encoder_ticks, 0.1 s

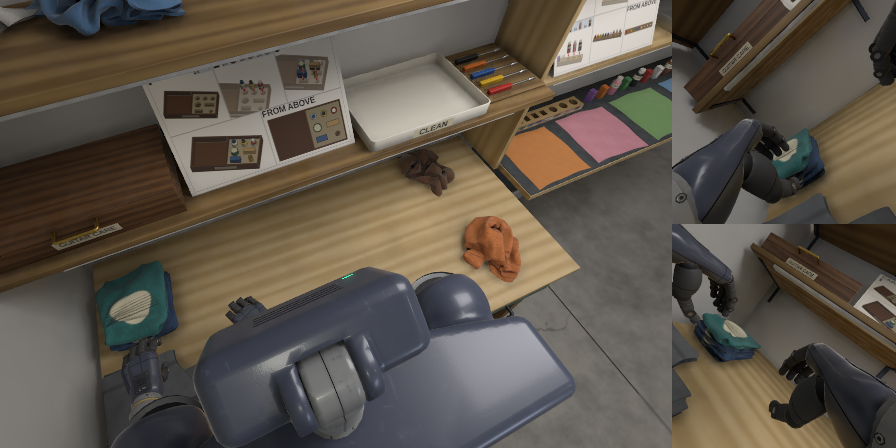R joints -4 -10 -58 109 -57 -47 50, 352 122 167, 52 24 -82, 74 35 57, 40, tips 15 20 124, 21 74 125, 4 74 125, -12 75 122, -28 77 109. L joints 15 -33 29 123 74 -44 -64, 358 324 167, 57 0 -82, -82 0 -57, 41, tips 15 -19 125, 21 -74 125, 4 -74 125, -13 -75 121, -28 -77 109. Torso joints 676. Base. Camera -20 17 1063, 50 -22 -84, -43 -91 -1
1999,1939,1384,3284,1396,1516,2622,40,15,20,124,21,74,125,4,74,125,-12,75,122,-28,77,109,2217,1671,2375,3452,2892,1551,1317,41,15,-19,125,21,-74,125,4,-74,125,-13,-75,121,-28,-77,109,676,0,0,2048

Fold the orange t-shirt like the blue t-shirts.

1999,1937,1386,3285,1395,1518,2621,40,15,19,124,21,75,125,4,75,125,-13,75,122,-28,77,109,2217,1670,2374,3453,2892,1552,1317,41,15,-19,125,21,-74,126,4,-74,125,-13,-75,121,-27,-77,109,676,-14,-53,2048
